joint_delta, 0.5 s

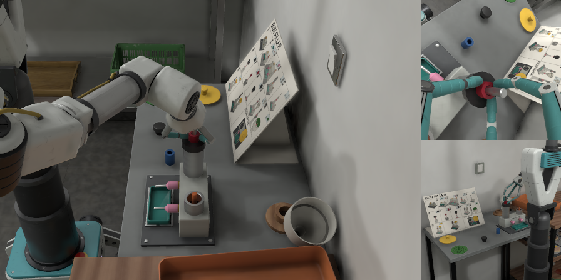R joints 74 73 -93 132 87 -44 38, 458 -147 163, 16 58 -80, 94 17 31, 22, tips 0 -21 199, 9 5 197, -18 12 200. Torso joints 477. Camera 397 -1047 897, 9 76 -64, 100 -9 3

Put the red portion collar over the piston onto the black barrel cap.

R548502541541528434561522t500492500i515509503m493503500
